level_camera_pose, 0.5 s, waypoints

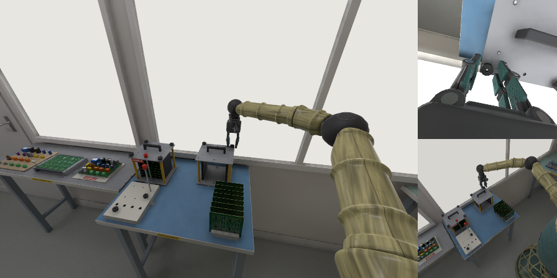R 146 486 833, 0 100 0, -97 0 23, 36. Base. Camera 1554, 0 48 88, 100 0 0
R536621458500600500403500523036 B500500500

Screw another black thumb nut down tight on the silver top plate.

R536623459500600500403500523000
